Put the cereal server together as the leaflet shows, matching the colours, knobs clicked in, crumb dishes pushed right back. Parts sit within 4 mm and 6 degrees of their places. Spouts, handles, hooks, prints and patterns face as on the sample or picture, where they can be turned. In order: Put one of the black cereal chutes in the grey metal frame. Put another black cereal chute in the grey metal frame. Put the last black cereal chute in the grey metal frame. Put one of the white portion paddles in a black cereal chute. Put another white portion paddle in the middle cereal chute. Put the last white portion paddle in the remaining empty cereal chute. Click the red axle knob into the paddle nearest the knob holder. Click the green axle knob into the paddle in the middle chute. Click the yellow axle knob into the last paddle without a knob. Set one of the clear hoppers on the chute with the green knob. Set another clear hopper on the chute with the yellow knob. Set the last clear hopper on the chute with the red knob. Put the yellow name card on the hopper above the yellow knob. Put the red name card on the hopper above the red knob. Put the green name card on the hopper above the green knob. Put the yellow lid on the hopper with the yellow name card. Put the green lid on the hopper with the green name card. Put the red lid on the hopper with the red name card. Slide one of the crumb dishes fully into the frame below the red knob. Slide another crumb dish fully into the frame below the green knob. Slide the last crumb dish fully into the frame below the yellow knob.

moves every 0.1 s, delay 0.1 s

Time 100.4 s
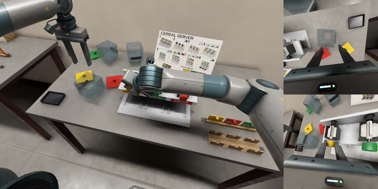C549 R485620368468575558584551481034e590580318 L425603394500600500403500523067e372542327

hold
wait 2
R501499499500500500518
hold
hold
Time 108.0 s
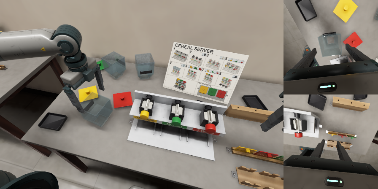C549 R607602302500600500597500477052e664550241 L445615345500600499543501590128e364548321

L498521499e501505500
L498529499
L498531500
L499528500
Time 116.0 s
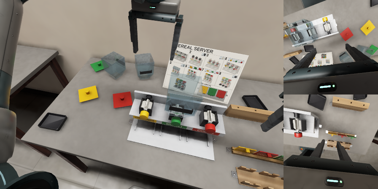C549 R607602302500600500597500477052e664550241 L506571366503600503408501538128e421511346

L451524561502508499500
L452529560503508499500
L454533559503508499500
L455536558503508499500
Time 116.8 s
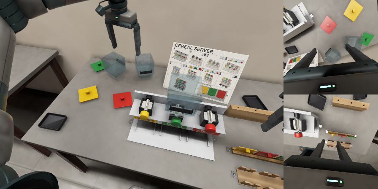C549 R607602302500600500597500477052e664550241 L477592405507600506416502554128e406530347

L457539558503508499500
L458539558504508499500
L459537556504507500500
L461535554504507500500
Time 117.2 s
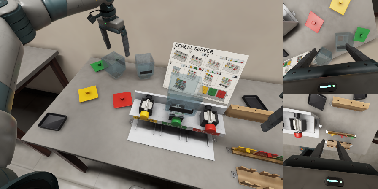C549 R607602302500600500597500477052e664550241 L465603421508599508420502560128e407537348

L467532545503505500500
L477528532503504500500
L487521518
L494511508
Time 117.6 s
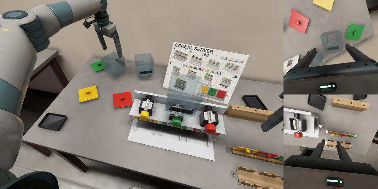C549 R607602302500600500597500477052e664550241 L455614435509599509424501565128e412544351

hold
hold
hold
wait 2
L501499499
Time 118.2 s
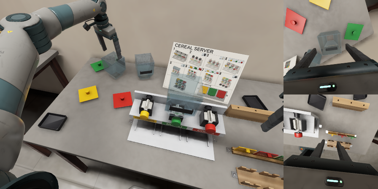C549 R607602302500600500597500477052e664550241 L454616437509599511424500566128e413546351

hold
hold
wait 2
L500509498
L500520498
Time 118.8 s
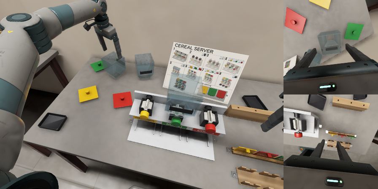C549 R607602302500600500597500477052e664550241 L455616437509599511424500565128e413546351

L500528498500501499500
L499530499
L499528499
L499523499500500500500
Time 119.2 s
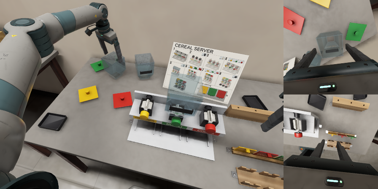C549 R607602302500600500597500477052e664550241 L455624437509599510425500566128e413551351

L500516498
hold
hold
hold
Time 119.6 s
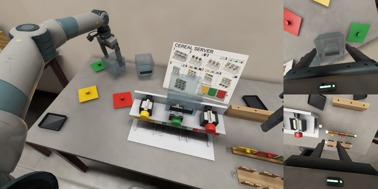C549 R607602302500600500597500477052e664550241 L455629437509599510425500566128e414554352

hold
L499499499500500500460
L499499499500500500460
L499499499500500500460
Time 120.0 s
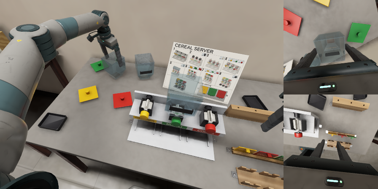C549 R607602302500600500597500477052e664550241 L455630437509599510425500566105e414554352

L500499498500500500490
L500497498500500500490
L501488496500502500490e502492501
L503477491500506501500
L510466478500517502500
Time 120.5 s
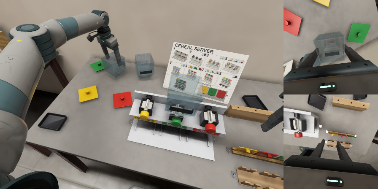C549 R607602302500600500597500477052e664550241 L455628436509599510426500567105e413551351

L518460464500528504500
L525457452500538504500
L528456445499543505500
L529455442498546505500
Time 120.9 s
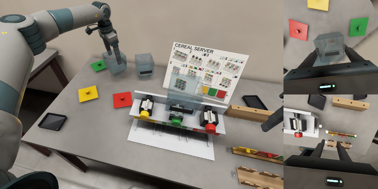C549 R607602302500600500597500477052e664550241 L461616425508599508449497586105e406543349

L529455442498547504500
L529455441498547504500
L529455441498547503500
L530454441497547503500e505476498
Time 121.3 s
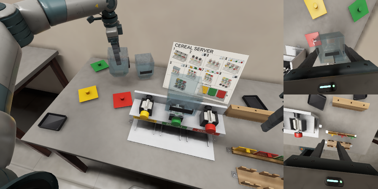C549 R607602302500600500597500477052e664550241 L469604409506600504492497600105e404538347

L530454441497547502500e509474499
L530457440497547502500
L530460440497547501500
L530464439496547501500
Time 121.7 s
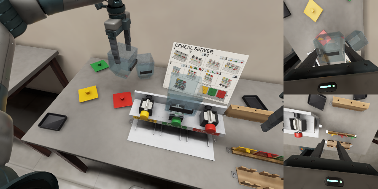C549 R607602302500600500597500477052e664550241 L480589389503600499549500587105e405528346

L531469438496547500500
L531474436496547500500
L531480435496547499500
L531485434495547499500e525494506
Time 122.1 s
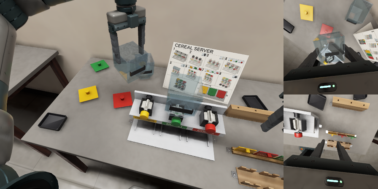C549 R607602302500600500597500477052e664550241 L490579369500600494586503552105e410525347

L531490433494547498500e528497507
L530496434494546498500e530500508
L528501438495542497500e531503508
L522507451496533497500
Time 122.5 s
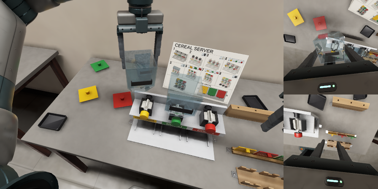C549 R607602302500600500597500477052e664550241 L499577351498599490600503508105e417523349

L515510466496522498500
L507509481497512499500
L503505491
hold
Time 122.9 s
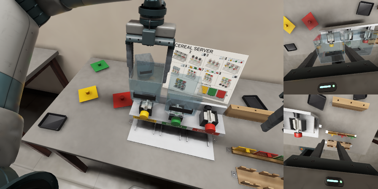C549 R607602302500600500597500477052e663550241 L505580338496599486597501478105e423526351

hold
hold
L498504498501501500500
L498510498
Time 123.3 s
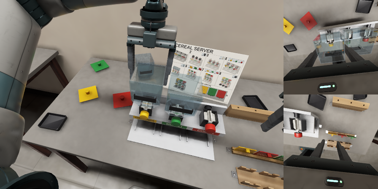C549 R607602302500600500597500477052e664550241 L505580338496599486597500477105e424526351

L498513498
L498511499
L498510499
L498508499
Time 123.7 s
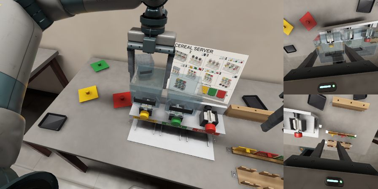C549 R607602302500600500597500477052e664550241 L505584337496599487597501476105e424528351

L498506499
hold
hold
hold
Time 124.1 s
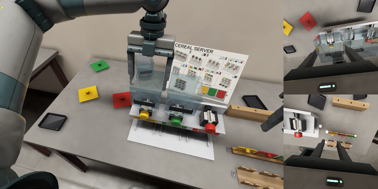C549 R607602302500600500597500477052e664550241 L505586337496599487597500476105e423530352

L499500499500500500510
hold
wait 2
R501498499 L499497499
R510495496 L499488499
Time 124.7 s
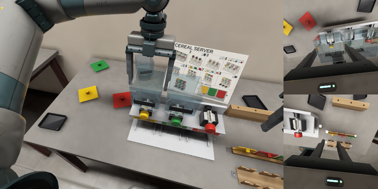C549 R607602302500600500597500477052e664550241 L505586337496599487597501476115e423530352

R522492493 L499476499
R537488489 L499464500
R546485487 L498459505501499500500
R544487488 L496465525503497500500e499478494
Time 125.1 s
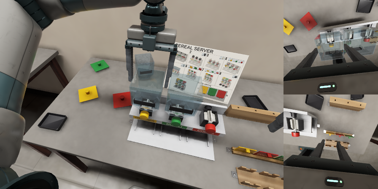C549 R615599300500600500597500477052e665550232 L505579337496599487597500476115e424525351

R535491490 L493477548505495501500e496475492
R521495494 L491489568507493501500e496482494
L490499578509491501513e500491497
L492507583510490501500e504502501
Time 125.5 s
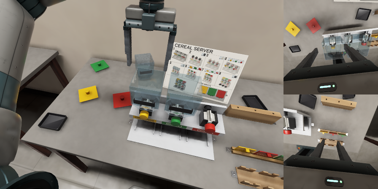C549 R625597297500600500597500477052e666549225 L504572353496600492598502481116e423519349

L493515583510490501500e508509504
L495523581511490500500e513514507
L497530579511490500500e515518508
L498538576511491500500e518522509
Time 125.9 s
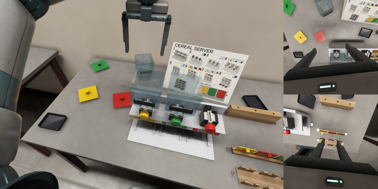C549 R626597297500600500597500477052e666549225 L502577379496600501600504493128e426522350

L499542574511491500500
L500547572511491499500
L502548570511491499500
L502549569511491499500
